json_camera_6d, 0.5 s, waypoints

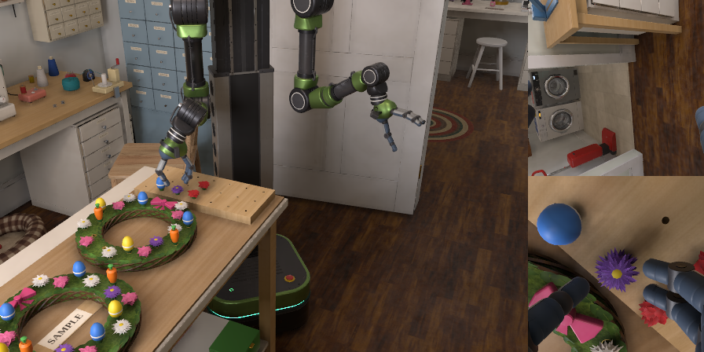R -290 13 1775, 1 88 47, 90 -21 39, 43, tips 0 -30 146, 12 30 146, -12 29 147. L 490 -142 1851, 60 76 -24, -41 55 73, 126, tips 0 75 145, 12 -74 147, -12 -74 147. Base. Camera 1795, 0 -88 -47
{"right": {"position": [-0.290, 0.013, 1.775], "rotation": [-0.441, -0.422, 0.792, 0.897, -0.213, 0.387], "gripper": 0.043, "thumb": [0.000, -0.030, 0.146], "index": [0.012, 0.030, 0.146], "middle": [-0.012, 0.029, 0.147]}, "left": {"position": [0.490, -0.142, 1.851], "rotation": [-0.687, 0.343, -0.640, -0.406, 0.548, 0.731], "gripper": 0.126, "thumb": [0.000, 0.075, 0.145], "index": [0.012, -0.074, 0.147], "middle": [-0.012, -0.074, 0.147]}, "base": [0.000, 0.000, 0.000]}

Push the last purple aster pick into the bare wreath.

{"right": {"position": [-0.291, 0.036, 1.787], "rotation": [-0.441, -0.418, 0.794, 0.897, -0.211, 0.388], "gripper": 0.025, "thumb": [0.000, -0.021, 0.146], "index": [0.012, 0.020, 0.146], "middle": [-0.012, 0.019, 0.147]}, "left": {"position": [0.490, -0.142, 1.851], "rotation": [-0.687, 0.343, -0.640, -0.407, 0.549, 0.730], "gripper": 0.126, "thumb": [0.000, 0.075, 0.145], "index": [0.012, -0.074, 0.147], "middle": [-0.012, -0.074, 0.147]}, "base": [0.000, 0.000, 0.000]}
